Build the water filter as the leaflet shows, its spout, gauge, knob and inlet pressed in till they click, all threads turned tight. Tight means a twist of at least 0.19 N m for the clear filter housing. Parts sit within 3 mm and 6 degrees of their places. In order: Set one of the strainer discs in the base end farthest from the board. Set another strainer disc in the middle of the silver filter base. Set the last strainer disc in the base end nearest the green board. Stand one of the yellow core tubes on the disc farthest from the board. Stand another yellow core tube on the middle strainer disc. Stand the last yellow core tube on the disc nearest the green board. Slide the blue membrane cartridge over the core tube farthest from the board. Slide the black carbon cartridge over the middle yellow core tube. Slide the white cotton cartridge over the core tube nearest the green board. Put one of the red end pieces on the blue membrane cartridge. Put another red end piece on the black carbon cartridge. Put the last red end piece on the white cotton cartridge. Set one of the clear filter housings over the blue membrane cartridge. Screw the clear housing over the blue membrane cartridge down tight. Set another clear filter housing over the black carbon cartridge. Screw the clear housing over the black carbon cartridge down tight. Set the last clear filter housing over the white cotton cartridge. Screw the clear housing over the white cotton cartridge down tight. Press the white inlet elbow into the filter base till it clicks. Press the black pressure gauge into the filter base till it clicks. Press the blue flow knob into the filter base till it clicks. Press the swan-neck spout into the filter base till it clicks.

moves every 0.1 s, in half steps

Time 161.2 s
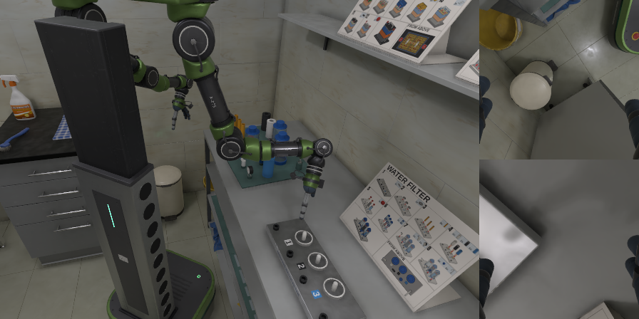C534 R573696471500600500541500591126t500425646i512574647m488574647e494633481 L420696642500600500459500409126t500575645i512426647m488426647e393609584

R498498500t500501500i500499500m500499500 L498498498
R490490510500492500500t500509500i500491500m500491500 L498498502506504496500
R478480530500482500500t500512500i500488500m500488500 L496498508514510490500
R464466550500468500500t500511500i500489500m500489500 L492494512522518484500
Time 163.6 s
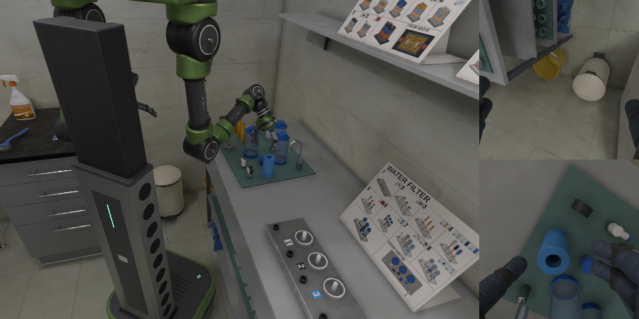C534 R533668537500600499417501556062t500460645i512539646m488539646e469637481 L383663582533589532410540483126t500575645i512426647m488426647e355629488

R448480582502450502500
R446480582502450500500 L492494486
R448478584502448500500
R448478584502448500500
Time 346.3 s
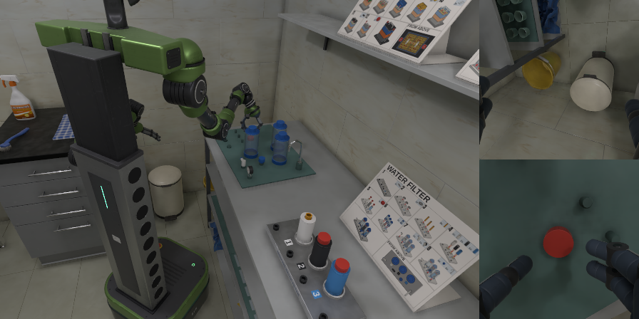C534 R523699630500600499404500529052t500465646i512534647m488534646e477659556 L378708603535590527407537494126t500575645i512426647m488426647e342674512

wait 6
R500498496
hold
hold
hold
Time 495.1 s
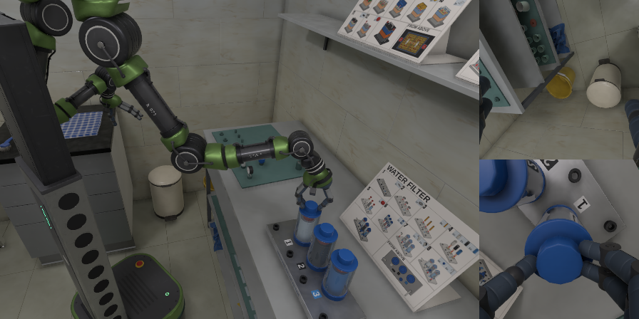C534 R566666437501600500405501531039t500471645i512527646m488527646e463623447 L370658570540590518409537516126t500575645i512426647m488426647e313624491

R496498500500508500500t500504499i500498500
R496498500500542500500t500513496i500494498m500493498
R496498500500580500500t500520494i500489497m500488497
R496498500500612500500t500520493i500488496m500487496
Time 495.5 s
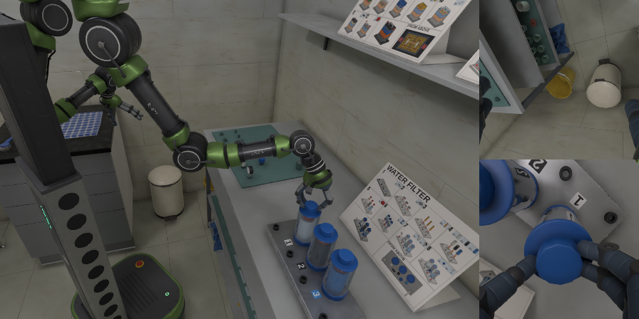C534 R566666437500600500415500553036t500472645i512525646m488525646e465622448 L370658570540590518409537516126t500575645i512426647m488426647e313624491

R496498500500628500500t500520494i500488497m500487496
R496496500498636500500
R496496500498638500500
R496496500496638500500
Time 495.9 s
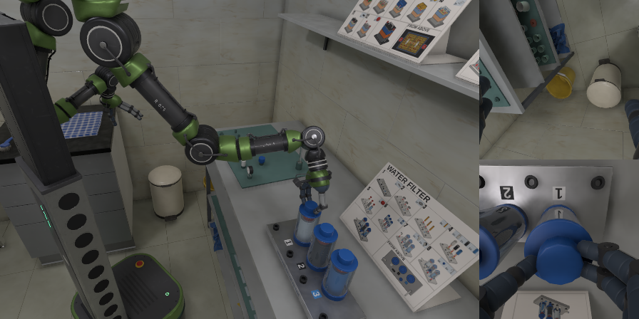C534 R566666437500600501471499596035t500473644i512525646m488525646e473617450 L370658570540590518409537516126t500575645i512426647m488426647e314624491

R496496502496638500500
R496496502498638502500
R496496502498632502500
R496496500498598502500
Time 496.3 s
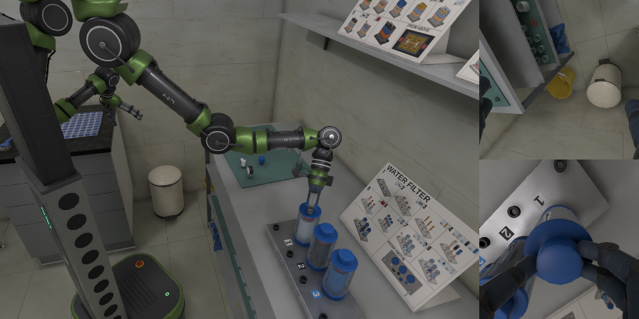C534 R566666437500600500542500591035t500473644i512525646m488525646e486606451 L370658570540590518409537516126t500575645i512426647m488426647e314624491

hold
hold
hold
hold
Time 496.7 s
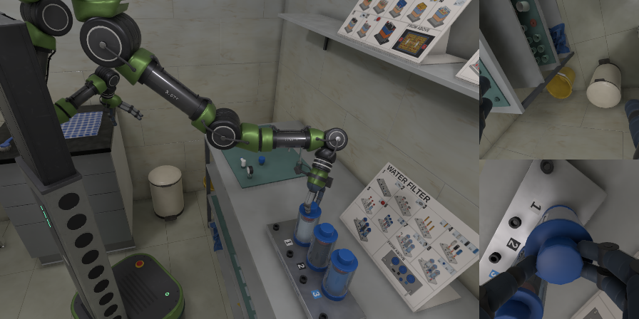C534 R566666437500600500557501582035t500473645i512525646m488525646e490602450 L370658570540590518409537516126t500575645i512426647m488426647e314624491

hold
Rt500514496i500490497m500490497
Rt500505499i500497499m500496499
Rt500499500i500501500m500501500
R496496502500492500500t500498500i500502500m500502500
R496496502500458500500t500497500i500503500m500503500
R496498502500420500500t500497500i500504500m500504500
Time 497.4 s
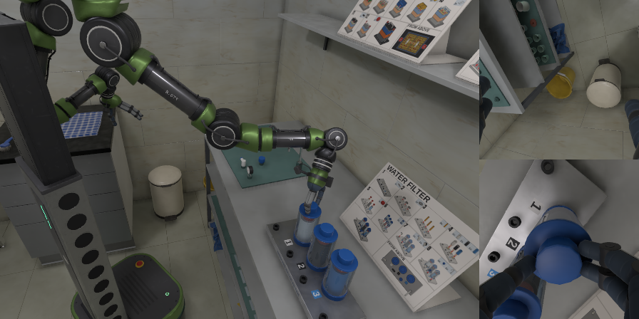C534 R566666437499600500552501585040t500470645i512527646m488527646e489602451 L370658570540590518409537516126t500575645i512426647m488426647e314624491

R496498500500388500500
R496498500500372500500
R496496498498366498500
R496496498498364498500m500501500
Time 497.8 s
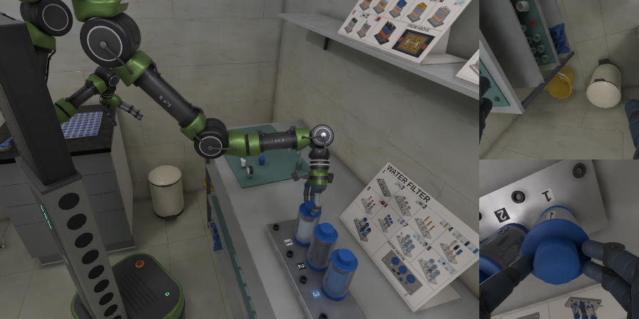C534 R566666438499600501491499600046t500467645i512530646m488530646e478613451 L370658570540590518409537516126t500575645i512426647m488426647e313624491

R494498498498364498500
R494496496498364498500i500501500m500501500
R496496498500364498500m500502500
R498496496500370496500
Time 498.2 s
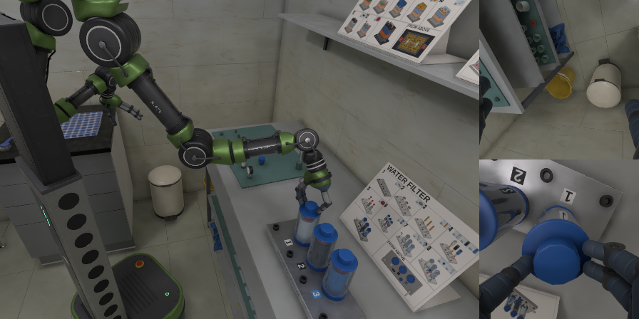C534 R566666438499600500432499574046t500467645i512531646m488531646e467620449 L370658570540590518409537516126t500575645i512426647m488426647e313624491

R498496496500404496500
hold
Ri500501501
R498498500500492498500t500499501
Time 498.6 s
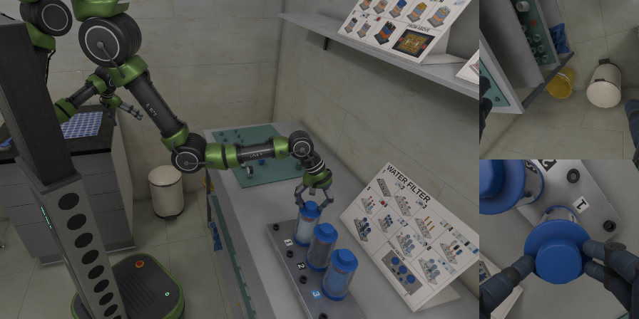C534 R566666437500600500405500532047t500467645i512531646m488532646e463622447 L370658570540590518409537516126t500575645i512426647m488426647e313624491

hold
hold
hold
Rt500505500i500495500m500497501
R496498500500502500500m500496501
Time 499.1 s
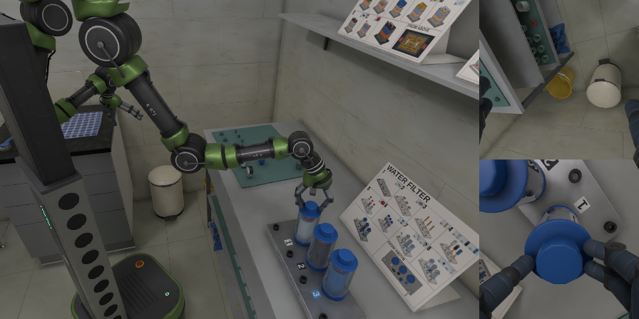C534 R566666437501600500405501530049t500466646i512532647m488532646e463623447 L370658570540590518409537516126t500575645i512426647m488426647e313624491

Rt500506500i500495500m500495501
Rt500505500i500495500m500495500
Rt500503499i500498499m500498499
R496498500500508500500t500509497i500494498m500495498
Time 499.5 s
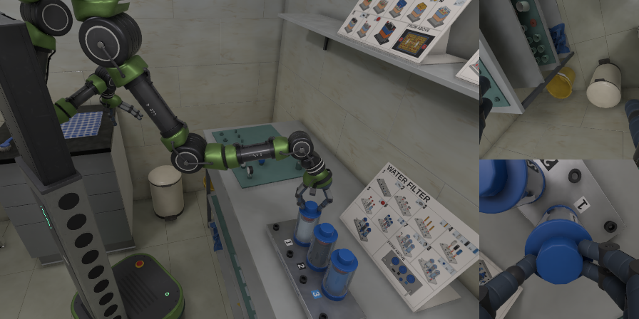C534 R566666437501600500405501531039t500471646i512527647m488527647e463623447 L370658570540590518409537516126t500575645i512426647m488426647e313624491

R496498500500542500500t500516495i500489497m500490497
R496496500500580500500t500520493i500486496m500487496
R496496502500612500500
R496496502500628500500t500520493i500486496m500487496
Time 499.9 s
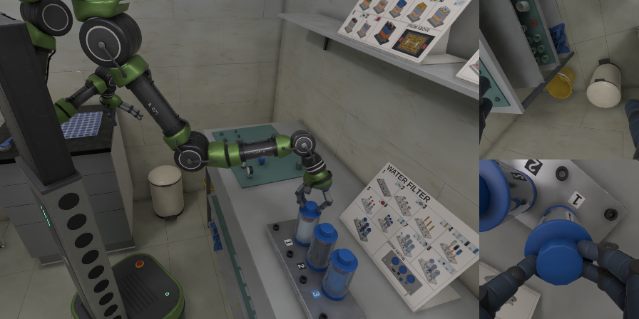C534 R566666437500600500420500560035t500473645i512525646m488525646e466621448 L370658570540590518409537516126t500575645i512426647m488426647e314624491

R496496502498636500500
R496496502498638500500
R496496502496638500500
R496496502496638500500
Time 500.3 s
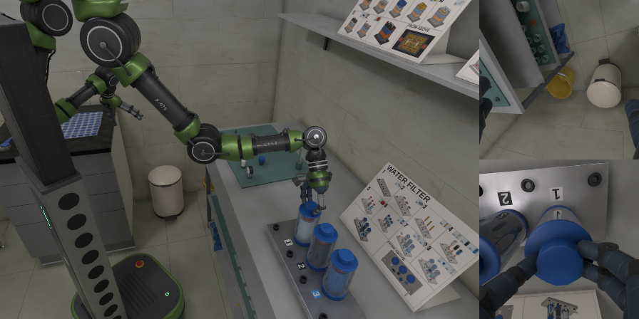C534 R566666437500600501471499596035t500473645i512525646m488525646e476614451 L370658570540590518409537516126t500575645i512426647m488426647e314624491

R496496502498638500500
R496494502498632500500
R496494500498598502500
hold
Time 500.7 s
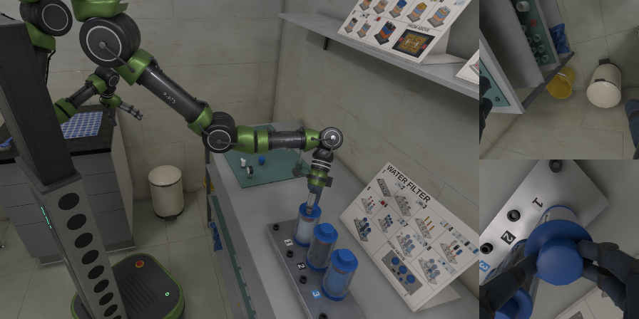C534 R566667437500600500548500588035t500473645i512525646m488525646e488604451 L370658570540590518409537516126t500575645i512426647m488426647e314624491

hold
hold
hold
hold
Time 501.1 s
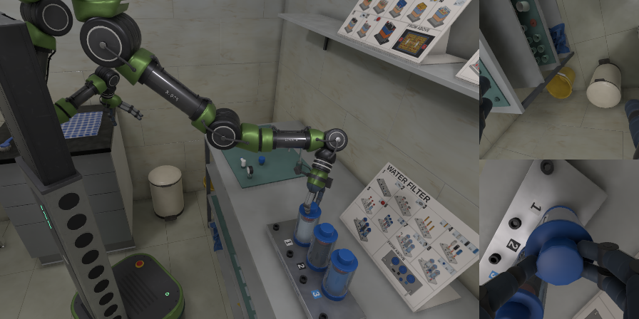C534 R566667437499600500556501583035t500473645i512525646m488525646e490602450 L370658570540590518409537516126t500575645i512426647m488426647e314624491

R498494502t500515496i500489497m500490498
Rt500505499i500496499m500497499
Rt500499500i500501500m500501500
R498496502500492498500t500498500i500502500m500502500
R498496502500458498500t500498500i500503500m500503500
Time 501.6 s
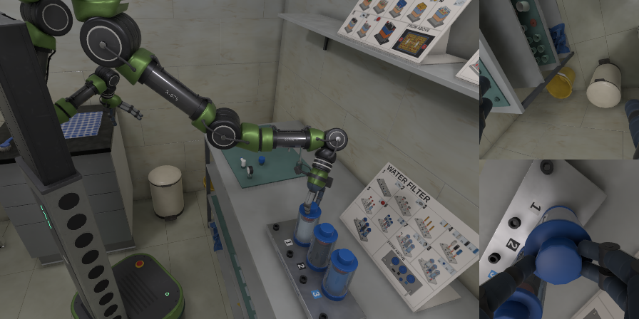C534 R566666437499600500556501583039t500470645i512526646m488527646e490602450 L370658570540590518409537516126t500575645i512426647m488426647e314624491

R496498500500418500500t500497500i500504500m500504500
R496498500500386500500
R494498500498368500500
R494496498498362498500
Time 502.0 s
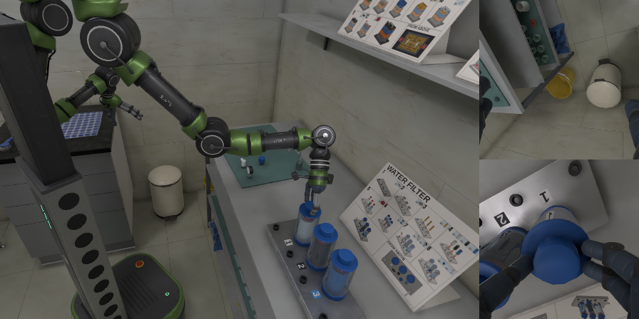C534 R566666438499600501498499600046t500467645i512530646m488530646e481610451 L370658570540590518409537516126t500575645i512426647m488426647e313624491

R494496498498360498500i500502500m500501500
R496496496498360498500
R496498496498360498500
R496498498498360498500m500501500
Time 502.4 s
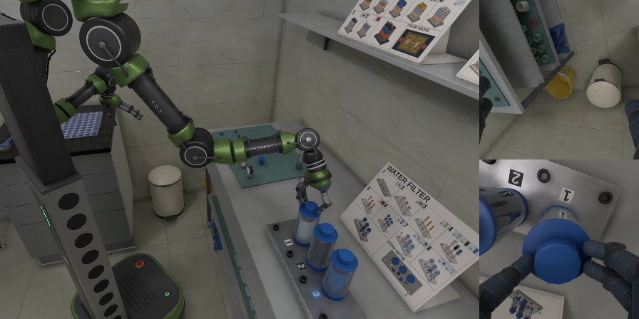C534 R566666437499600500430499571047t500467645i512532646m488531646e469619450 L370658570540590518409537516126t500575645i512426647m488426647e313624491

R496498498500368496500
R498496498500402496500t500499500
hold
Rm500501500
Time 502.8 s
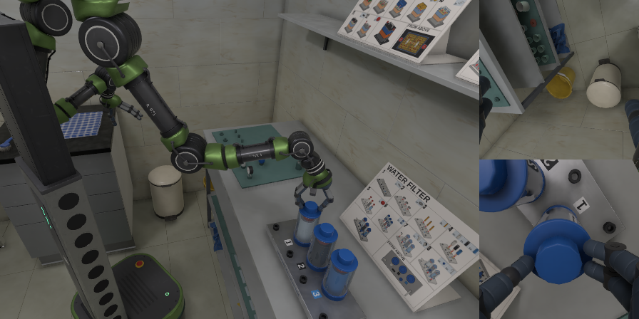C534 R566666437500600499404500529048t500467645i512532646m488531646e463623447 L370658570540590518409537516126t500575645i512426647m488426647e313624491

hold
hold
hold
Rt500504500i500496500m500497500
Rt500505500m500496500
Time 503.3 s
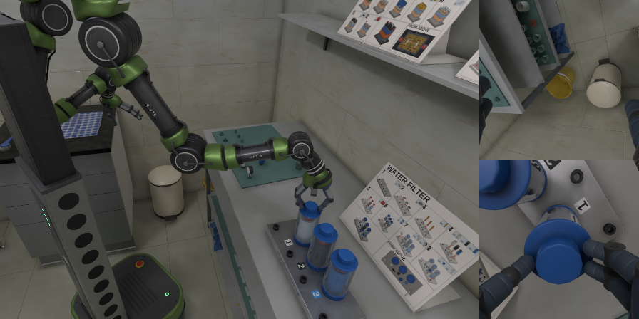C534 R566666437500600500404501526045t500468645i512530646m488531646e463623447 L370658570540590518409537516126t500575645i512426647m488426647e313624491

Ri500496500
Rt500505500i500496500m500496500
R496498500500502500500t500499500i500496500m500496500
R496498500500508500500t500499500m500496500
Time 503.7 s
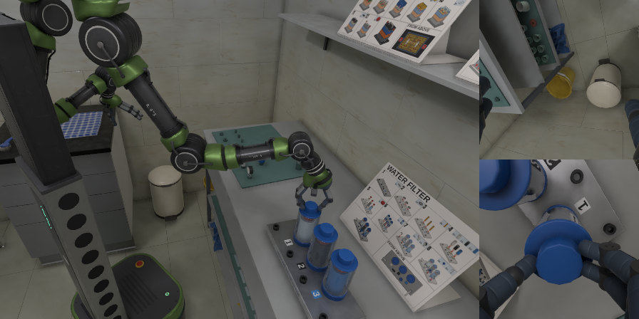C534 R566666437500600500404500527039t500470645i512526646m488527646e463623446 L370658570540590518409537516126t500575645i512426647m488426647e313624491

R496498500500540500500t500505499m500499500
R496498500500578500500t500514497i500493499m500494499
R498498500500610500500t500520494i500489497m500489497
R498498502498626500500t500521493i500488496m500488496
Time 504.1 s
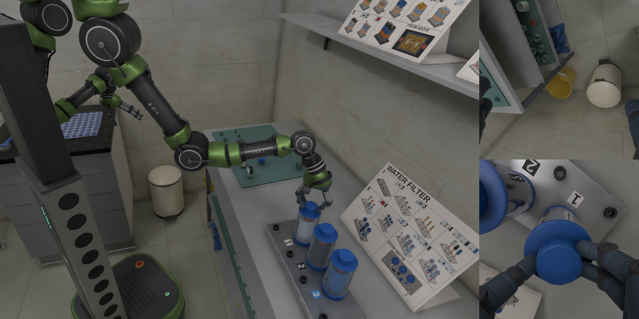C534 R566666437500600501422499562035t500472645i512525646m488525646e466621448 L370658570540590518409537516126t500575645i512426647m488426647e313624491

R496498502498634500500t500521493i500486496m500486496
R496496502498636498500
R496496502498636498500
R498496502496636500500t500520494
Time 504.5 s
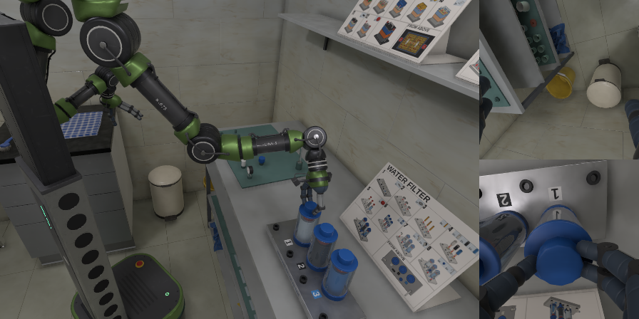C534 R566667437501600501483499599035t500473645i512525646m488525646e475615451 L370658570540590518409537516126t500575645i512426647m488426647e314624491

R498496502498636502500
R498496500498630502500
R496496500498596502500
hold
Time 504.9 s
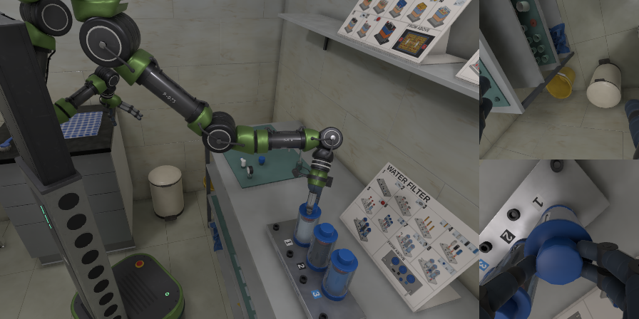C534 R566667437500600500540500591035t500473645i512525646m488525646e487605451 L370658570540590518409537516126t500575645i512426647m488426647e314624491

hold
hold
R496496500500498498500
hold
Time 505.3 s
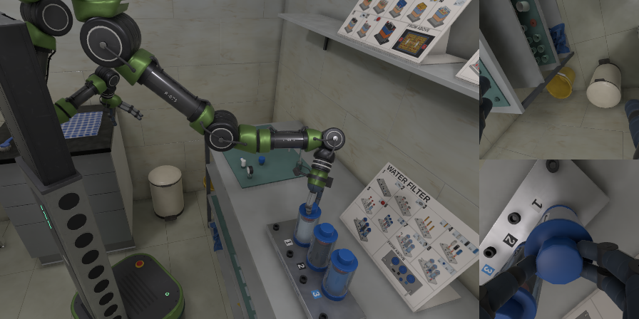C534 R566667437500600500548501588035t500473645i512525646m488525646e488604451 L370658570540590518409537516126t500575645i512426647m488426647e314624491

hold
R496496500500500500500
hold
Rt500511497i500492498m500493498
Rt500501500i500499500m500499500
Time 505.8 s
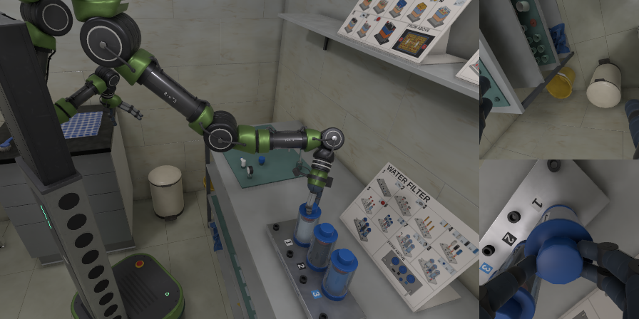C534 R566667437500600500546500589035t500473645i512525646m488525646e487604451 L370658570540590518409537516126t500575645i512426647m488426647e314624491

R496496500500504500500t500499500i500501500m500501500
Rt500497500i500502500m500502500
R496498500500482500500t500497500i500503500m500503500
R498498500500442500500t500493500i500508500m500508500
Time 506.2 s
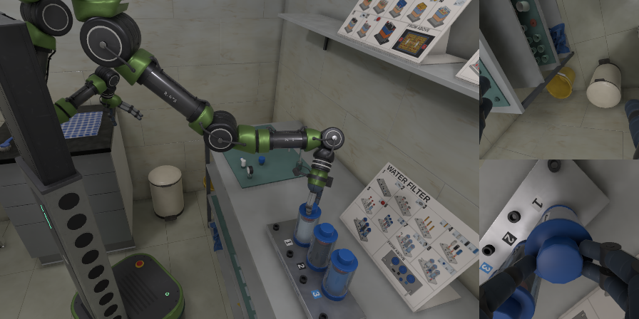C534 R566666437500600500545500589041t500470645i512528647m488528646e487604451 L370658570540590518409537516126t500575645i512426647m488426647e313624491

R496484502500420500500t500492500i500510500m500510500
R494450506500432500500i500508500m500508500
R484428524498452498500i500504500
R472432554498460498500
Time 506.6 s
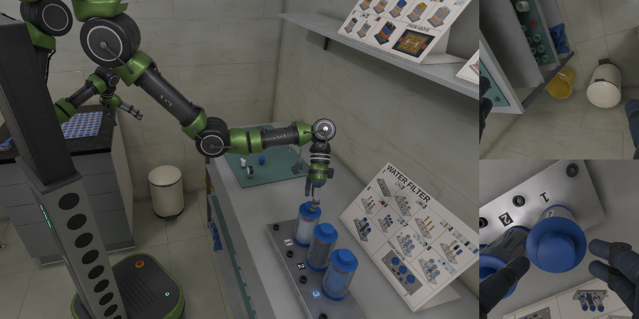C534 R565660439500600500508500600057t500462645i512537647m488537646e481610452 L370658570540590518409537516126t500575645i512426647m488426647e313624491

R458456584500458500500
R452480604500452500500
R448500610500450500500
R446514612500448500500
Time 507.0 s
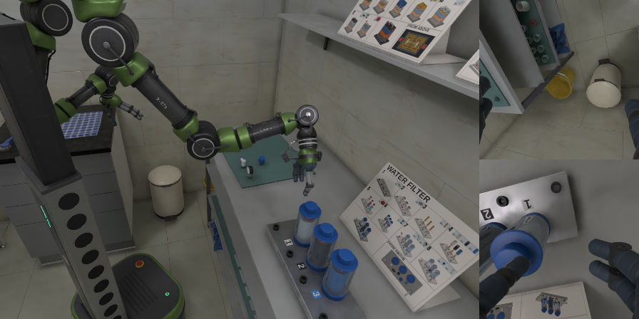C534 R558657454501600499483501598058t500462645i512537647m488537646e473617457 L370658570540590518409537516126t500575645i512426647m488426647e313624491

R446522612500448500500
R446526612500448500500
R446528612500448500500
R446528612502446502500
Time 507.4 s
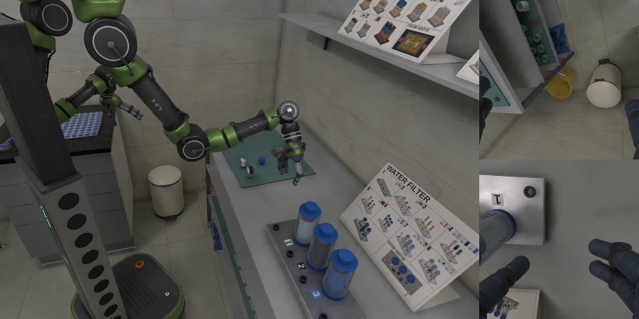C534 R550661472501600499455501590058t500462645i512537647m488537646e463622462 L370658570540590518409537516126t500575645i512426647m488426647e313624491

R448528614502446500500
R448528614502446500500
R448530614500448500500
R446530612500448500500
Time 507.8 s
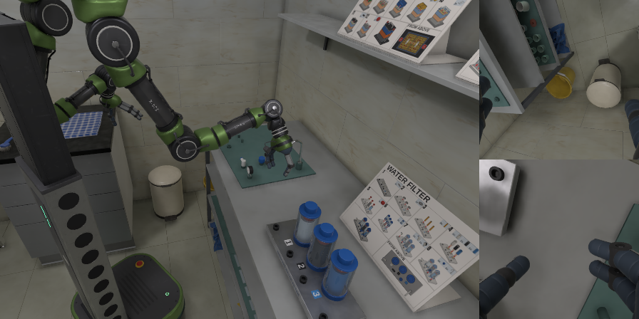C534 R542666490500600499431501573058t500462645i512537647m488537646e455625466 L370658570540590518409537516126t500575645i512426647m488426647e313624491

R448528612500448500500
R448528612502448500500
R448530612502448500500
R448530612502448500500
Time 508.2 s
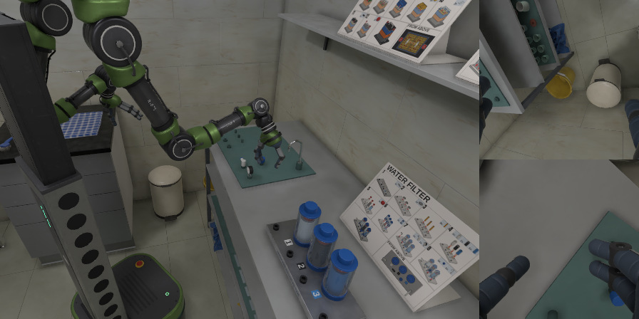C534 R535670508500600499414501551058t500462645i512537647m488537646e449626469 L370658570540590518409537516126t500575645i512426647m488426647e313624491

R446530612502446500500
R446530612502446500500
R446528612500446500500
R448528612502448500500
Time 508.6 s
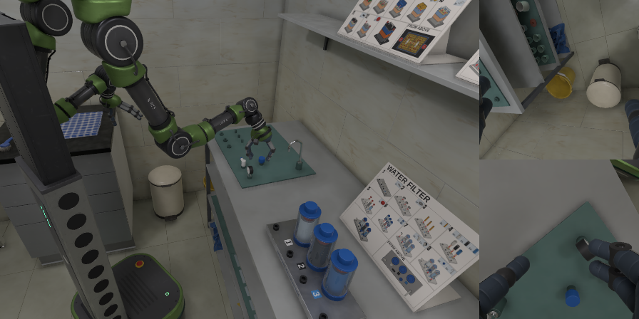C534 R527675524500600499404500527058t500462645i512537647m488537646e446627472 L370658570540590518409537516126t500575645i512426647m488426647e313624491

R448528612502448500500
R448528612502448500500
R448528612502448500500
R448528612500448500500
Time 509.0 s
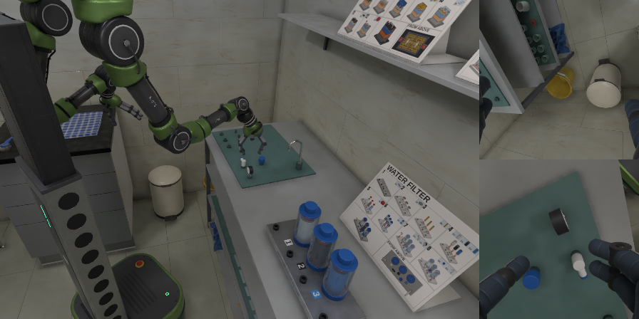C534 R519680544500600499400500495058t500462645i512537647m488537646e444626477 L370658570540590518409537516126t500575645i512426647m488426647e313624491

R450534606500448500500
R454540598502452500500
R462548580502462500500
R474554552502476500500
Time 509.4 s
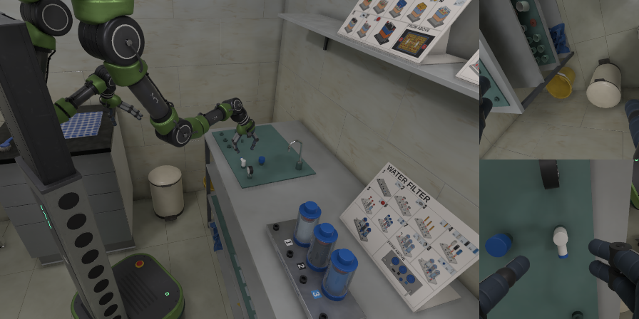C534 R512686558500600499404500473058t500462645i512537647m488537646e445623484 L370658570540590518409537516126t500575645i512426647m488426647e313624491

R486550526
R494534508502494500500
hold
hold
